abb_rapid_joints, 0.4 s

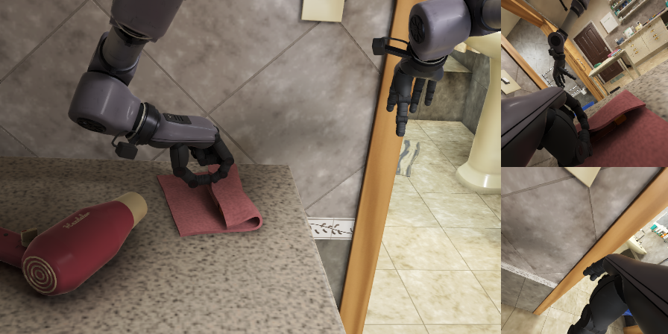R joints 38 -20 33 148 39 -153, 620 57 106, 0 0 -100, 100 0 0, 96, tips 15 -12 123, 26 105 124, 5 106 125, -16 106 122, -40 102 103. L joints 30 26 17 92 -79 -126, 424 351 31, 18 -39 -90, -38 82 -43, 0, tips 16 -37 108, 21 -49 109, 5 -45 63, -12 -43 56, -28 -40 51. Torso joints 705. Camera -462 206 506, 89 9 -44, 14 -99 8
T_ROB_R: MoveAbsJ [38.4,-19.7,33.1,147.7,39.1,-153.4], vmax, fine, tool0;
T_ROB_R: g_MoveTo 96.0;
T_ROB_R: Set_thumb [15.0,-12.0,123.1];
T_ROB_R: Set_index [25.9,105.4,124.4];
T_ROB_R: Set_middle [5.0,106.3,125.3];
T_ROB_R: Set_ring [-16.1,106.2,121.7];
T_ROB_R: Set_little [-39.7,102.0,103.2];
T_ROB_L: MoveAbsJ [29.7,26.5,16.6,92.3,-79.1,-126.3], vmax, fine, tool0;
T_ROB_L: g_MoveTo 0.0;
T_ROB_L: Set_thumb [15.6,-37.3,108.4];
T_ROB_L: Set_index [21.0,-48.9,109.4];
T_ROB_L: Set_middle [5.0,-45.2,62.6];
T_ROB_L: Set_ring [-11.8,-42.8,55.8];
T_ROB_L: Set_little [-27.8,-40.3,50.6];
Set_torso [705.2];

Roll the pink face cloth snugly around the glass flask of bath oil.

T_ROB_R: MoveAbsJ [38.3,-19.7,33.3,147.7,39.2,-153.5], vmax, fine, tool0;
T_ROB_L: MoveAbsJ [24.2,26.9,27.1,92.1,-77.3,-120.4], vmax, fine, tool0;
T_ROB_L: Set_thumb [16.6,-42.5,105.7];
T_ROB_L: Set_index [21.0,-43.2,105.6];
T_ROB_L: Set_middle [5.0,-44.8,62.9];
T_ROB_L: Set_ring [-11.6,-42.3,56.1];
T_ROB_L: Set_little [-27.4,-39.7,51.1];
